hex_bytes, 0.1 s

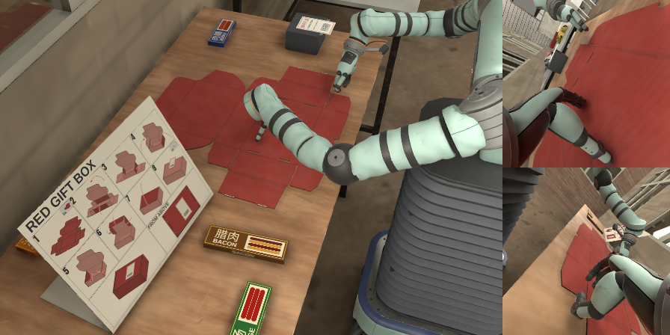R 270 1010 1300, -12 99 -12, -56 -16 -81, 14, tips 14 20 91, 14 58 92, 5 37 62. L 39 1021 1148, -19 98 10, -35 2 -94, 81, tips 11 11 103, 17 -89 104, 3 -89 105. Base. Camera 1033, 0 72 70, 100 0 0

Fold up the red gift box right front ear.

80680082A800800800D108008008008008008008008008008017FB80A80080080000080F7FC806800800800800800800800800800
